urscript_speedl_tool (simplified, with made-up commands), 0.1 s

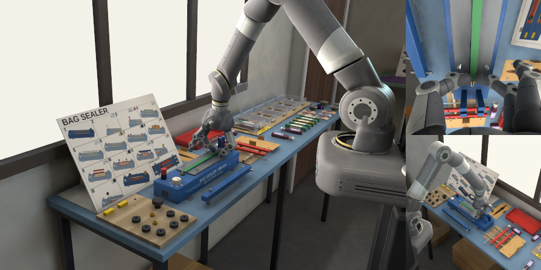R 64 538 1312, -4 100 7, -82 -8 56, 6, tips 0 -16 158, 30 95 177, 0 13 160, -30 94 176. Base. Camera 595, 1 34 94, 100 -3 0

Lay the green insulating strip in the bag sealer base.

speedl(in_tool([0.006, 0.001, 0.010, 0.00, 0.00, 0.00]), a=5)
rq_move(255)
set_thumb([0.000, 0.000, 0.000])
set_index([0.000, 0.000, 0.000])
set_middle([0.000, 0.000, 0.000])
set_ring([0.000, 0.000, 0.000])
set_base([0.000, 0.000, 0.00])
